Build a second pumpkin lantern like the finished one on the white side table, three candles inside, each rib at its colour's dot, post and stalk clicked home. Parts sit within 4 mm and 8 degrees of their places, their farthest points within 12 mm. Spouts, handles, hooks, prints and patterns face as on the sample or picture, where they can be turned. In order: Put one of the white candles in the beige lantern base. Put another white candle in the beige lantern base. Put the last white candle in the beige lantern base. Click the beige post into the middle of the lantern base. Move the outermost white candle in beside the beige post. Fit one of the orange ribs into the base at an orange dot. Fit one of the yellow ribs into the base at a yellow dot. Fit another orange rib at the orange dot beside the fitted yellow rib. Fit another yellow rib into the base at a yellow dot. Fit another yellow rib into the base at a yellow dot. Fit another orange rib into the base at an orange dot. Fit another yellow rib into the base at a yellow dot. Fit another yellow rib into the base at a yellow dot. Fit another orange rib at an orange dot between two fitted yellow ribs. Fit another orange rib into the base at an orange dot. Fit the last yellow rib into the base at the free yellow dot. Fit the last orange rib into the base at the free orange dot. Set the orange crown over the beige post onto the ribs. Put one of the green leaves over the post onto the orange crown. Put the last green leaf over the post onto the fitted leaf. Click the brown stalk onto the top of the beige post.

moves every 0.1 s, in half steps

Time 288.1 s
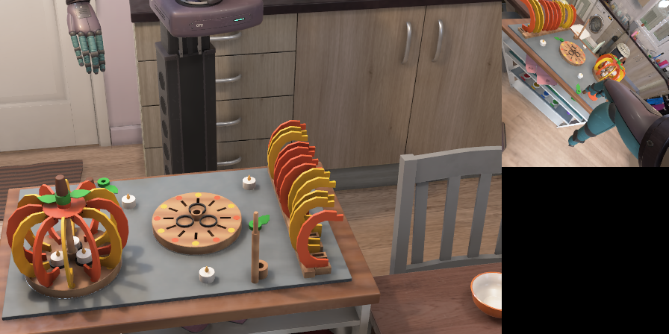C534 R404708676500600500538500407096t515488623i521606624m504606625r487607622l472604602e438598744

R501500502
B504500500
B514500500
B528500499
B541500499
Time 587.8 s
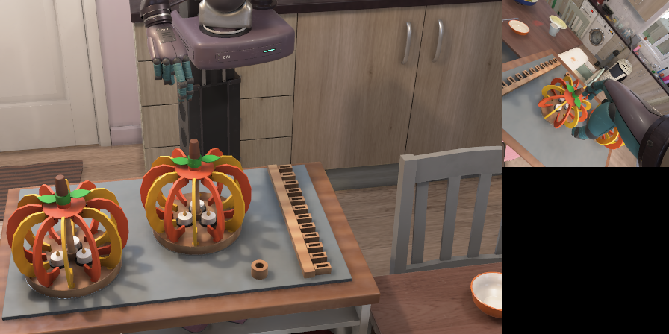C534 R462693609502600498542498409071t515504624i524589626m507589625r490540566l479539559e481593697

R498500501
hold
hold
hold
hold
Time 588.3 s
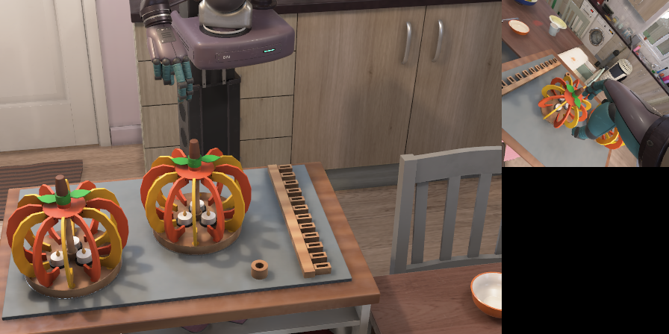C534 R462693609501600498542498409071t515504624i524589626m507589625r490540566l479539559e481593697

done
